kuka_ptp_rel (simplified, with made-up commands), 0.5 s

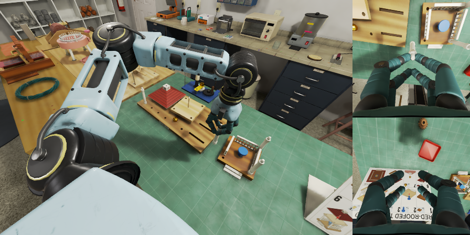R joints 146 79 -121 112 -72 109 114, 379 -369 320, 0 0 -100, -17 99 0, 26, tips 19 -22 131, 19 21 131, -19 22 131, -19 -21 131. L joints 112 45 -105 112 -76 85 -18, 428 148 211, 0 1 -100, 13 -99 -1, 4, tips 18 13 129, 19 -8 130, -19 -4 131, -19 6 131. Torso joints 751. Base. Camera 111 53 590, 49 46 -74, 68 -73 0

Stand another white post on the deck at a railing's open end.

R: PTP_REL {A1 0.04, A2 0.03, A3 0.02, A4 0.11, A5 0.02, A6 0.03, A7 0.09}
R: GRIP(26.0)
L: PTP_REL {A1 -5.09, A2 -6.20, A3 -1.61, A4 -1.70, A5 -4.40, A6 -4.76, A7 4.49}
L: GRIP(0.0)
